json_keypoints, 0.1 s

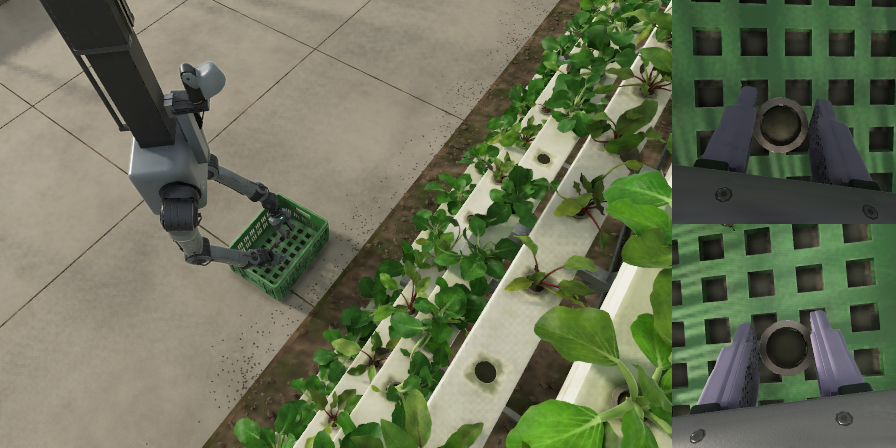R 268 -17 89, 33 42 -85, 79 -61 0, 40. L 322 111 89, 29 -36 -89, -79 -61 0, 41. Base. Camera 457 -1075 2096, 5 51 -86, 99 -14 -3
{"right": {"points": [228.1, -67.2, 190.5, 244.0, 1.5, 88.9, 291.3, -35.3, 89.0]}, "left": {"points": [287.7, 155.1, 195.1, 297.8, 92.6, 88.6, 346.1, 130.1, 88.7]}, "base": [0.0, 0.0, 0.000]}

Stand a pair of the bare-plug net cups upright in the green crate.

{"right": {"points": [227.4, -66.6, 185.7, 244.3, 1.1, 84.0, 289.2, -33.9, 84.1]}, "left": {"points": [287.9, 155.1, 190.0, 299.5, 93.9, 83.5, 344.4, 128.9, 83.6]}}
